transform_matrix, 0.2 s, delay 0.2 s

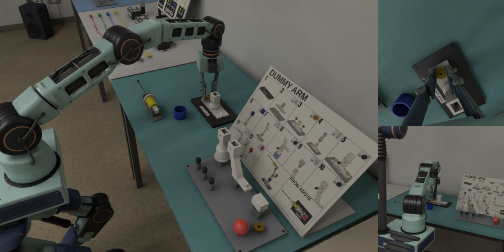R 693 187 45, 0 1 -100, 97 -26 0, 24. Base. Camera 203 -707 716, 32 70 -64, 91 -41 0
matrix: 0.260 0.966 0.000 0.693 0.966 -0.260 0.007 0.187 0.007 -0.002 -1.000 0.045; gripper: 0.024
base: 0.000 0.000 0.000

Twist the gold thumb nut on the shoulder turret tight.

matrix: 0.800 0.600 0.001 0.693 0.600 -0.800 0.000 0.187 0.001 0.001 -1.000 0.046; gripper: 0.038
